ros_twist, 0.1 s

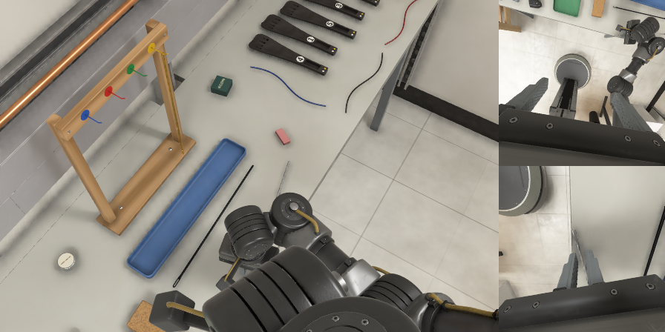R 557 -282 30, 0 0 -100, 97 24 0, 15. L 384 -51 556, 0 0 -100, 0 -100 0, 110. Camera 357 22 1079, 28 -43 -86, -84 -54 -1

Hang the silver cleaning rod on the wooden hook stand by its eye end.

right_twist: {linear: {x: -0.009, y: 0.000, z: -0.022}, angular: {x: 0.00, y: 0.00, z: 0.00}}
right_gripper: {position: 0.015}
left_twist: {linear: {x: 0.000, y: 0.000, z: 0.000}, angular: {x: 0.00, y: 0.00, z: 0.00}}
left_gripper: {position: 0.110}
